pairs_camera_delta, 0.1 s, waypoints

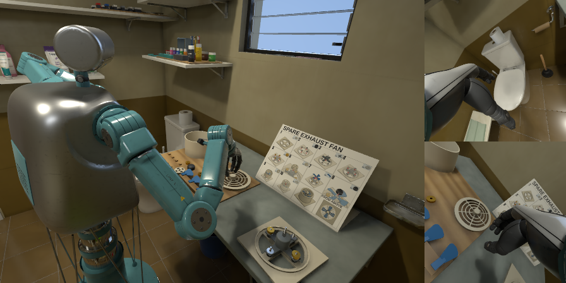R 75 120 880, -4 91 42, 65 -30 70, 29, tips 15 25 124, 24 69 126, 6 68 125. L -559 -111 1296, -4 91 42, -28 40 -87, 96, tips 15 12 123, 21 -106 124, 4 -106 125. Base. Camera 627, 4 -91 -42

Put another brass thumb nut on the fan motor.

R: position x=-34 y=-17 z=+55 rotation rx=+0.4 ry=-0.8 rz=-0.1 thumb thumb_x=+0 thumb_y=+1 thumb_z=+0 index index_x=+0 index_y=+0 index_z=+0 middle middle_x=+0 middle_y=+0 middle_z=+0 | L: position x=+0 y=+0 z=+0 rotation rx=-0.1 ry=+0.4 rz=+0.2 | base forward=+0 left=+0 turn_left=+0.0
